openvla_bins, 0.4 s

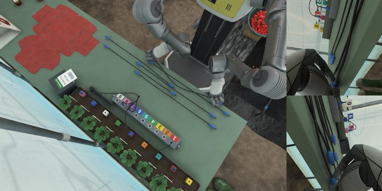R 33 -258 1136, -59 -12 80, -69 57 -43, 2, tips 17 36 122, 19 61 123, 7 49 69, -11 46 61. L 438 41 1021, 53 70 48, 51 -72 48, 1, tips 18 -39 122, 19 -64 123, 7 -48 69, -11 -46 61. Base. Camera 1817, -3 -32 -95

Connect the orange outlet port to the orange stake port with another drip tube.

131 140 65 104 152 120 0 128 130 127 129 126 127 128 128 127 128 129 128 103 124 76 147 98 138 0 128 129 129 128 126 129 128 128 126 128 128 127 128 128 128
